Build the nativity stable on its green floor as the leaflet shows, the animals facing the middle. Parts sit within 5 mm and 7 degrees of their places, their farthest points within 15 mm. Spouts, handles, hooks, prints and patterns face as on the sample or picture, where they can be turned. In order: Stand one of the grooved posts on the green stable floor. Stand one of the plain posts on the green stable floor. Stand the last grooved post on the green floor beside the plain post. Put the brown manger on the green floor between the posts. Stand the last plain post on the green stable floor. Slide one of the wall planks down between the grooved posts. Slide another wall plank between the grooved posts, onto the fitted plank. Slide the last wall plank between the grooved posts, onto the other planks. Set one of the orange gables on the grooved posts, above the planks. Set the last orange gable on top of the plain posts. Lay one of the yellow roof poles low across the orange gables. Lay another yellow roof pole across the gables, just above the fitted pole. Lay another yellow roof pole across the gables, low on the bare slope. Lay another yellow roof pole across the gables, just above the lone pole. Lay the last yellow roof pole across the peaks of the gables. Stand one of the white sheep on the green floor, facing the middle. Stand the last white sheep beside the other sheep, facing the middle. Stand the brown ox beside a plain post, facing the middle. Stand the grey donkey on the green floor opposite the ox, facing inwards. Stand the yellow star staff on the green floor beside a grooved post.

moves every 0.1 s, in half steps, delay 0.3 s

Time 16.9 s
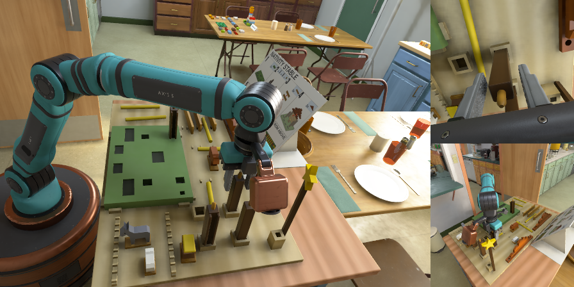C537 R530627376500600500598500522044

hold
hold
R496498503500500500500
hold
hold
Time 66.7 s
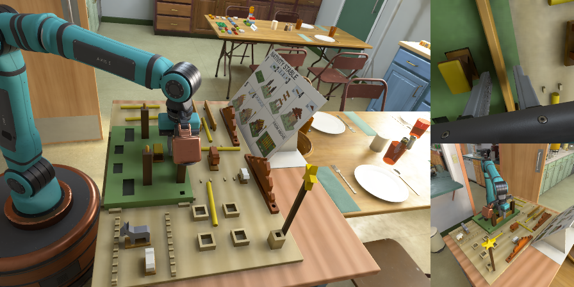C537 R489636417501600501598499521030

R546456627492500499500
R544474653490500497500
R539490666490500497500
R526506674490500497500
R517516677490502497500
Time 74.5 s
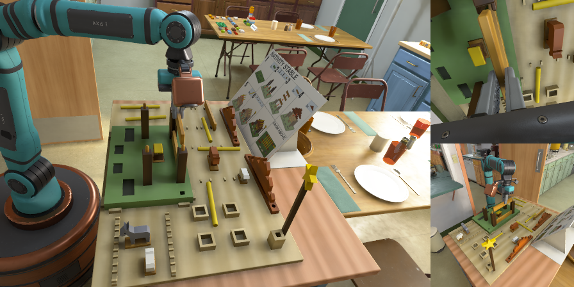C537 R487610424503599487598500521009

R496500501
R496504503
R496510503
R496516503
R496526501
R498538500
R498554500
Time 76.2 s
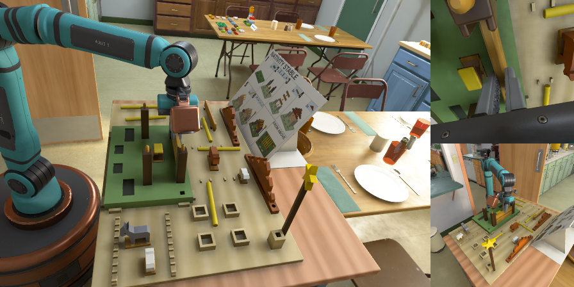C537 R487630424503599487598500521009

R498498500498500500521
hold
hold
R498498500
hold
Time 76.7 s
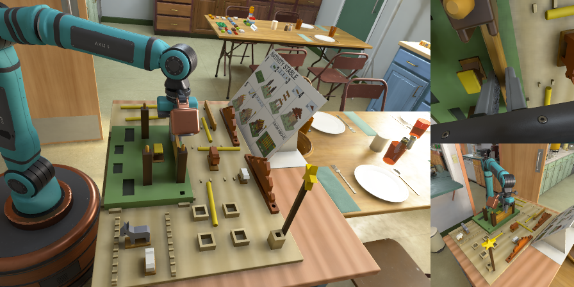C537 R487631424503599486598500521030

hold
R498486502
R499474504
R497454508
R500442512
R512440527502500500500
R528446545
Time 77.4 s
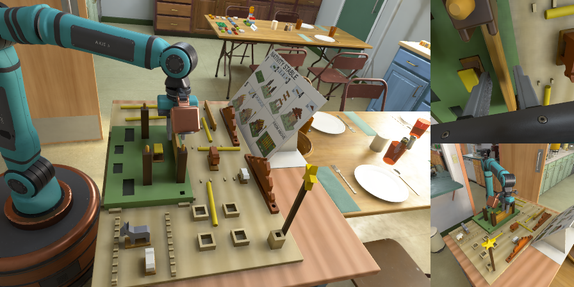C537 R487627425503599486598500521030

R551464576506500501500
R567480606508500501500
R573504633510500503500
R570520652510500503500
R557534662512500502500
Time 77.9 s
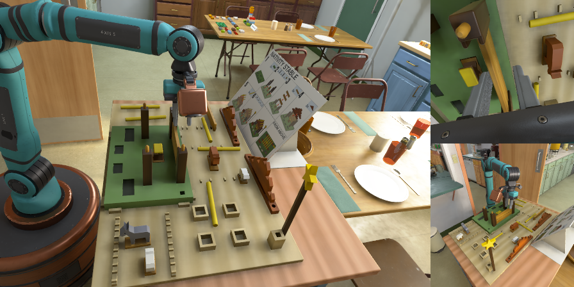C537 R493620434503599488598500521030

R548540669512500502500
R540546670512500502500
R536546671510500503500
R535550665510500501500
R534550655508500501500
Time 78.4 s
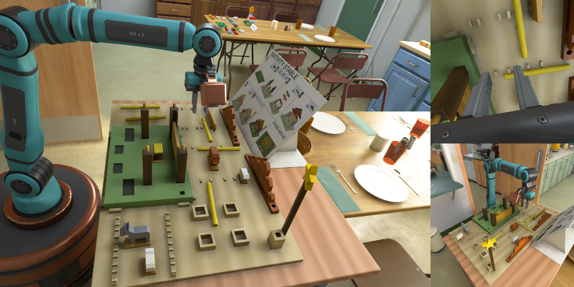C537 R505625463501600494598500521030

R530550631
R527548605506500501500
R518542568
R511536539
hold
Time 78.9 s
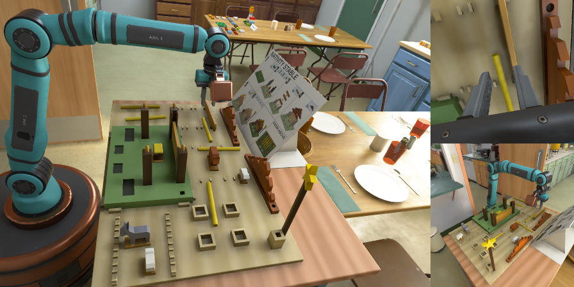C537 R512636492500600499598500521030

R501512506
hold
hold
R498498498
hold
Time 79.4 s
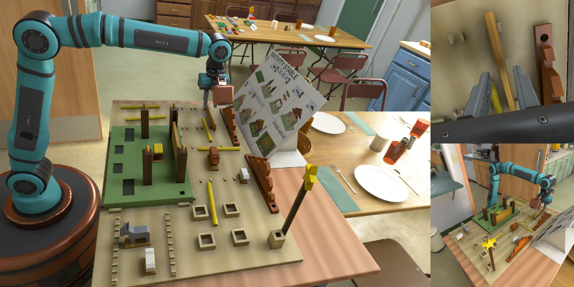C537 R513640496500600500598500521030

hold
hold
R498496498
R497496496
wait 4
R498504498
R498512498
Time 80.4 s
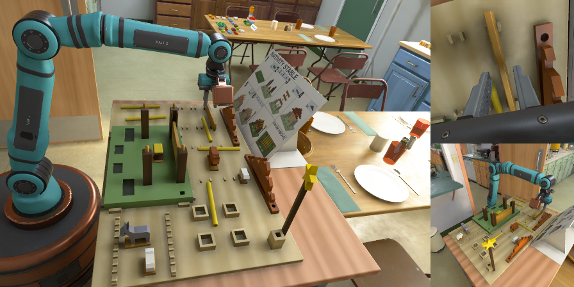C537 R513640495500600500598500521030

R498524498
R500532498500500498500
R498532498
R498526498
R498516500
hold
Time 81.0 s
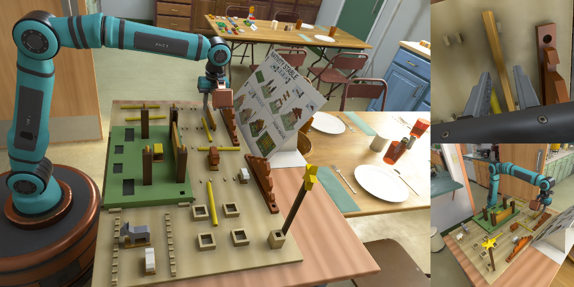C537 R513645495500600500598500521030

hold
hold
hold
R498498498500500500470
hold
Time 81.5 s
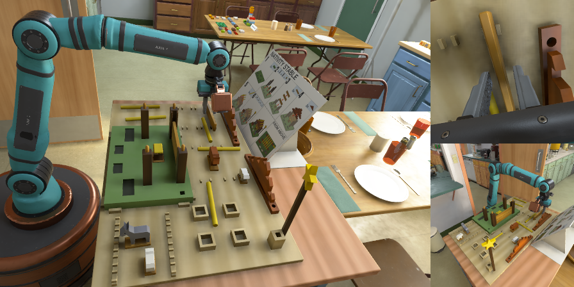C537 R513647495501600500598499521030

hold
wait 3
R498484498
R498468498
R495440495
R492418485
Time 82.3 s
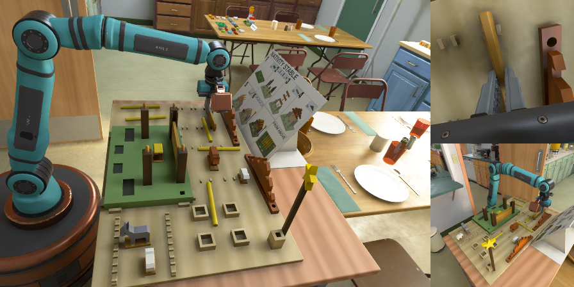C537 R513647495501600500598500521009

R482396458
R470384427
R461382394
R457388369
R459400350
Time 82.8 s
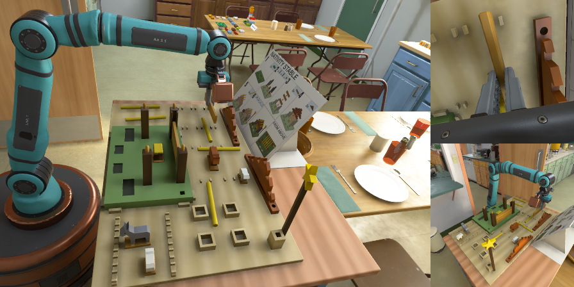C537 R512632491501600500598499521009

R459412338
R458424332
R456432328
R450442327
R444452330
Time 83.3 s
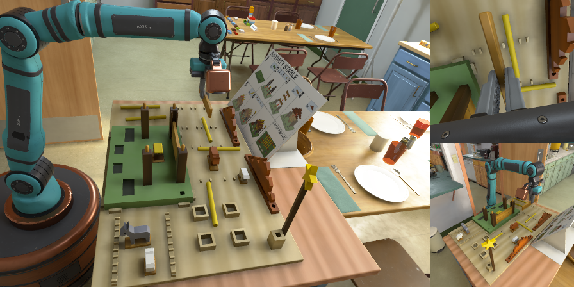C537 R504614464501600501598499522009

R436468343
R432480362
R437500394
R447516425
R464528457
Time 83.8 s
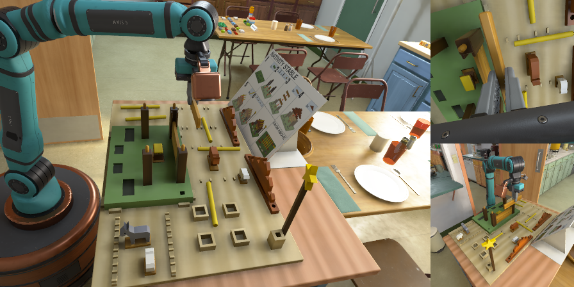C537 R493605431501600501598499521009

R479528479
R489522493
R496512499
hold
hold
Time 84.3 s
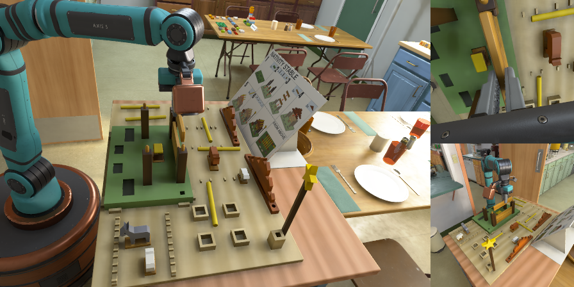C537 R487610424501600500598499521009

hold
hold
hold
R499498504
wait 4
R498500500
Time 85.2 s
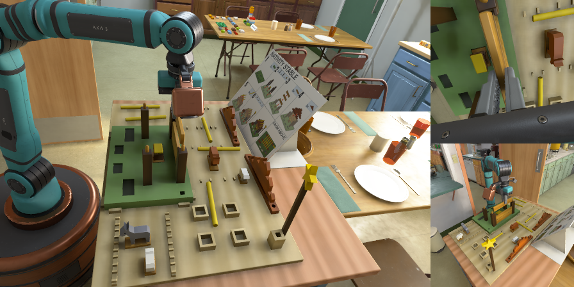C537 R487610424501600500598499521009

R498504500498500502500
R498510500
R498516502
R498526502
R498536502
R498542500
R498542500
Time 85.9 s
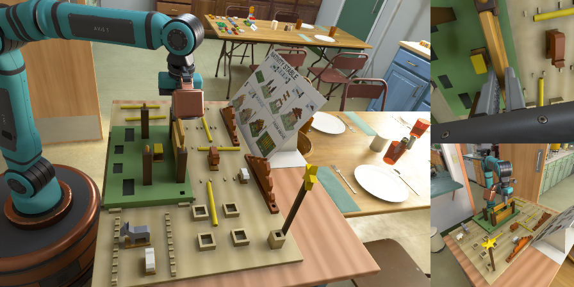C537 R487612424500600499598501521009

R496536501
R496526501
R498518500
R498512500
hold
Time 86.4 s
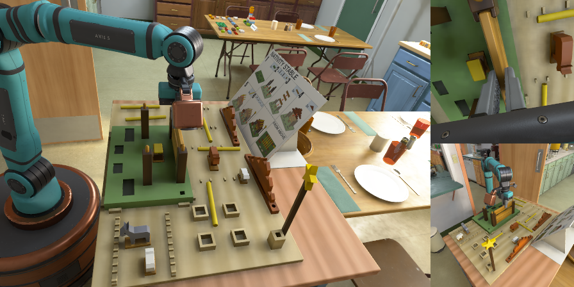C537 R487620424499600499598501521009

hold
hold
R498498502500500498523
hold
hold
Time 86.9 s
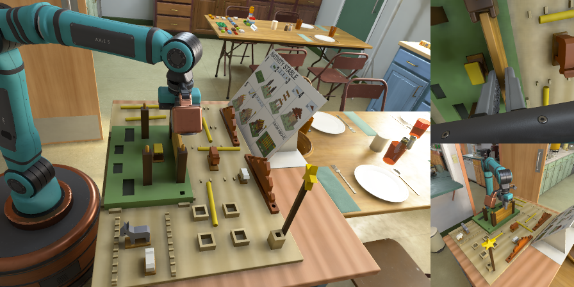C537 R487622424499600500598501521009

R498498500500500500500
hold
R498498500
hold
hold
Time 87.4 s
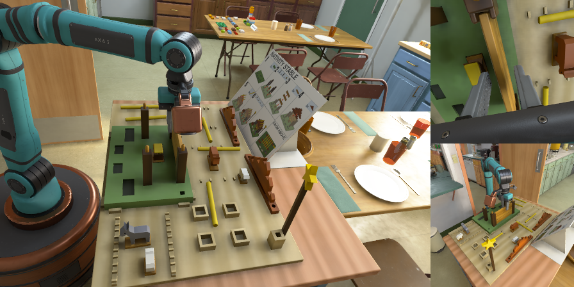C537 R487622424500600500598500521032

R498486502
R498474502
R498456500
R502444500
R519444493
R542452486
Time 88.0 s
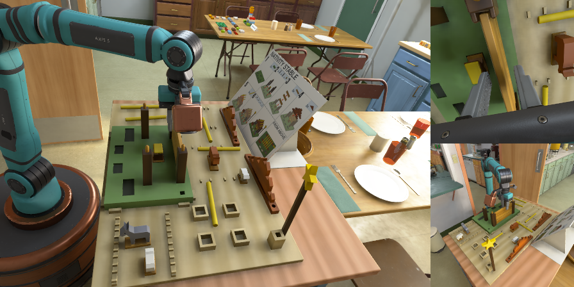C537 R487620424500600500598500521032

R580468477
R613486470
R639500471
R658512472
R666522477
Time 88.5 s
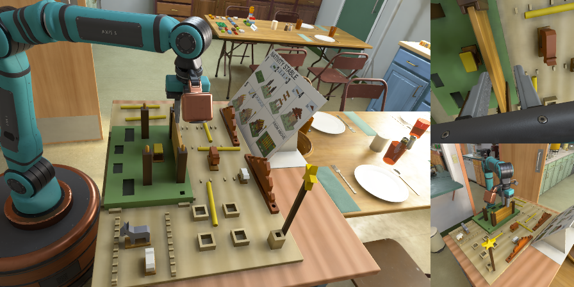C537 R499612421500600500598500521032

R669528481
R669534483500498498500
R667538483
R653538479
R636538473
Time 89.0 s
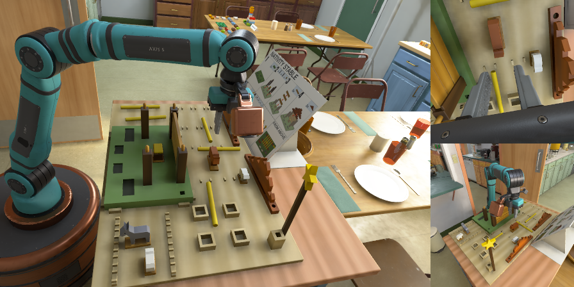C537 R527615416499600500598501522032

R604534465
R571528462
R540522468
R517516479
R507510491
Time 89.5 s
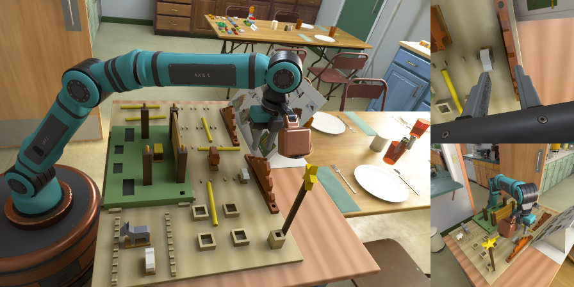C537 R552623410500600500597500522032

hold
R500500500500500500500
hold
hold
R498510502
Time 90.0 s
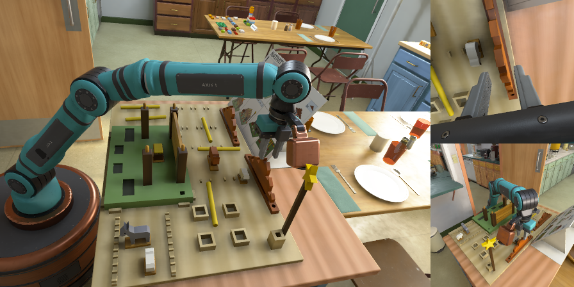C537 R555625407500600500597500522032

R496524503502500500500
R496548501
R498564500
R498564500
R498552502
R498532502
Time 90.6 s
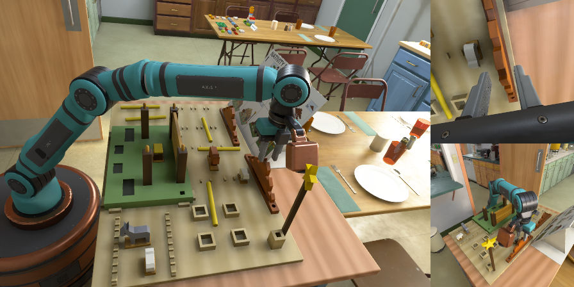C537 R555629407500600501597500522032

hold
hold
hold
hold
R496496503500500500468
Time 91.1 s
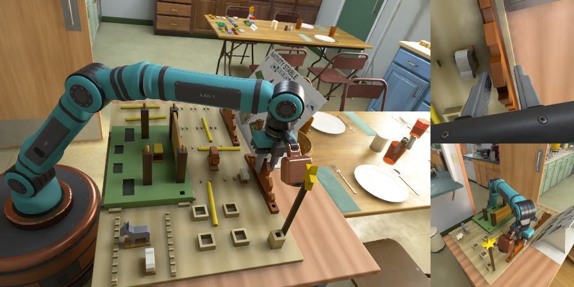C537 R555638407500600501597500522032

hold
hold
hold
hold
hold
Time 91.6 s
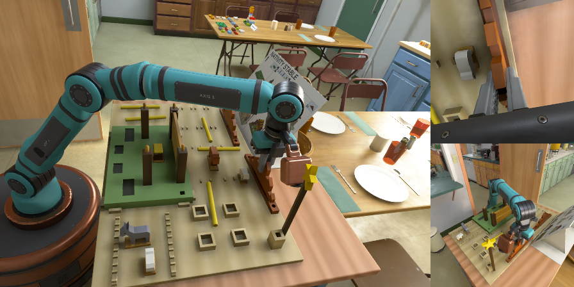C537 R554638407500600501597500522012

R498486500
R496472503
R489446508
R474424516
R447402528
R418390538
R390386539
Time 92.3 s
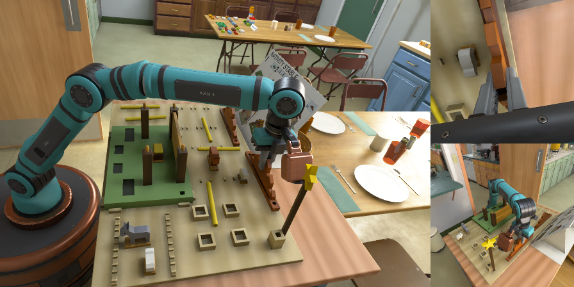C537 R553631408500600501597500522012

R372390538
R361398529
R354406522
R347414517
R342420514
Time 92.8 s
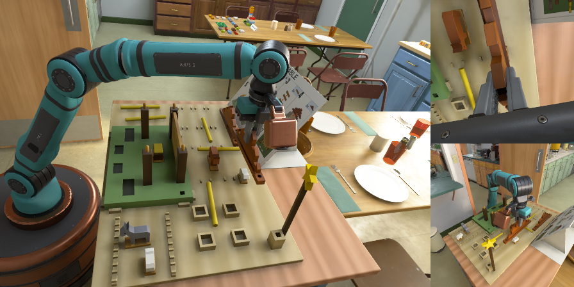C537 R535613414500600501597500522012

R342426514500502500500
R346434513
R361448517
R377462519
R406482519
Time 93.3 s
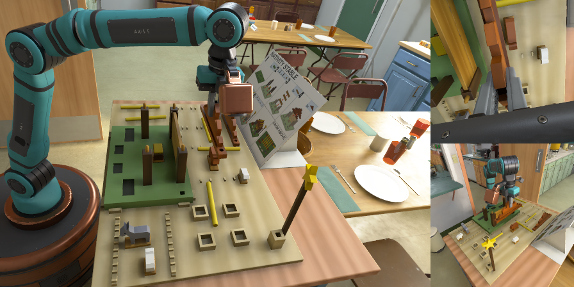C537 R504597417501600501598499522012

R431496516
R459510512
R479518507
hold
hold
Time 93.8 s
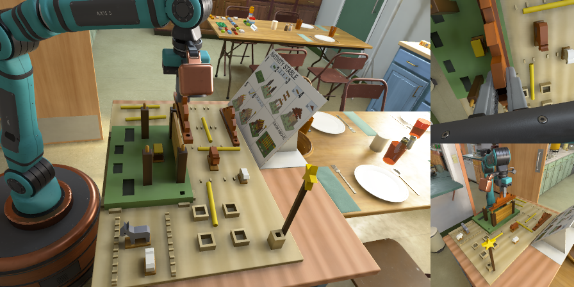C537 R489595420500600501598499521012

hold
hold
R498502500
R498508500
R498512500
R498516502
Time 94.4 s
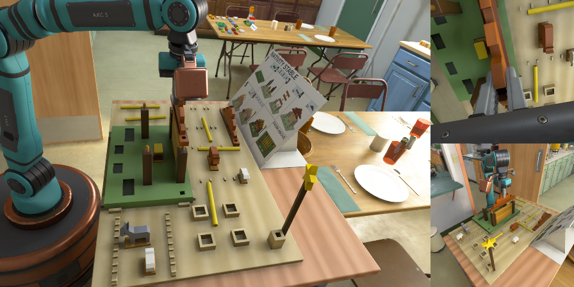C537 R488597420500600501598500522012

R498526502
R498534502
R498536500
R498532500498500500500
R498524500
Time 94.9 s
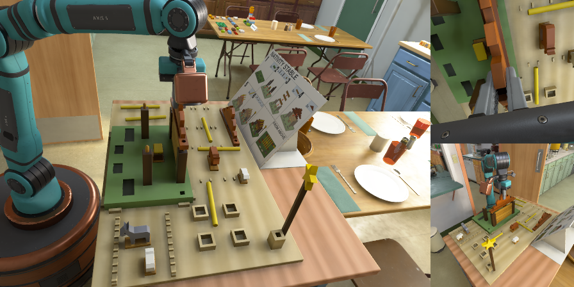C537 R488602420500600501598500522012

R498522500
hold
R498516502
R500506502
R500498502
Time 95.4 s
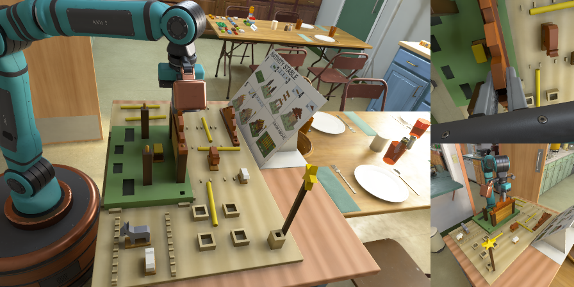C537 R488604420500600500598500521012

R498496502
hold
hold
hold
hold
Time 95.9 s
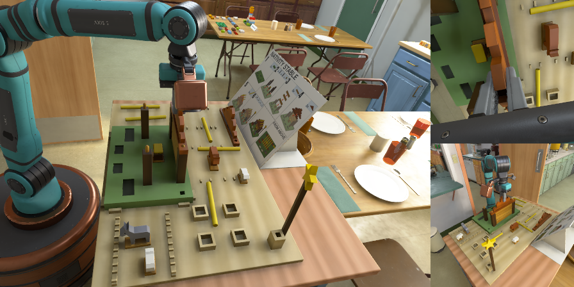C537 R488604420500600500598500521012

R498496502500500500520
hold
hold
R498498500
hold
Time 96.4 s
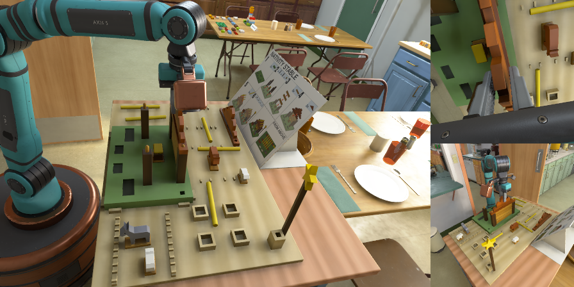C537 R488604421500600500598500522032

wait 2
R498486502
R498470502
R498444502
R498426502
R501420504
R506430511
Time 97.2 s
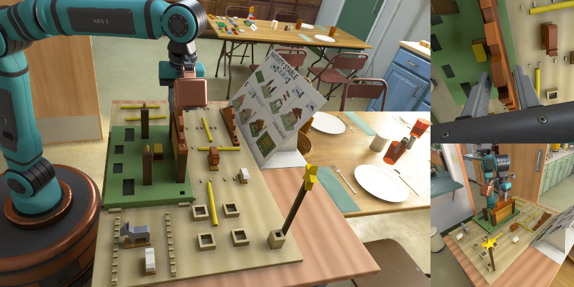C537 R488601420500600500598500522032

R519448534
R537468560
R557496589
R574522611500502500500
R586548625
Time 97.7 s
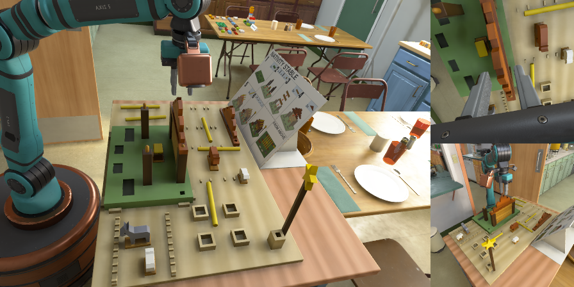C537 R490589424500600500598500522032

R591566631
R593580630
R595588628502502500500
R594590626
R594590626
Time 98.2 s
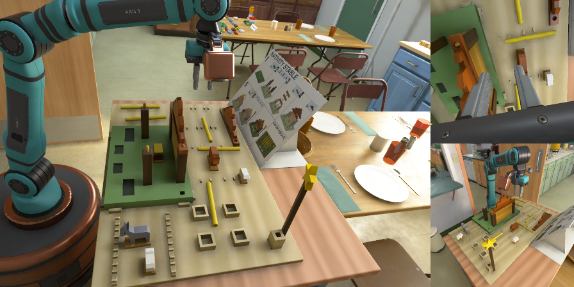C537 R508599448500600500598500521032

R592586623500502498500
R587582617
R575574603
R562566584
R540552557
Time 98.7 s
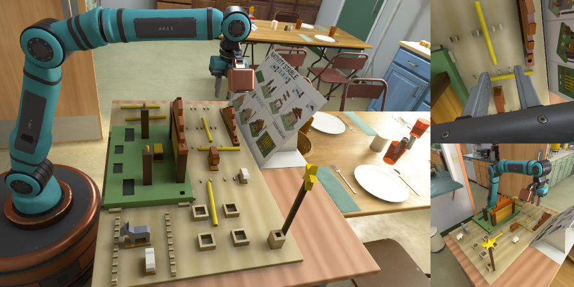C537 R524614469500600500598500520032

R525540533
hold
R503510504
R500504500
hold
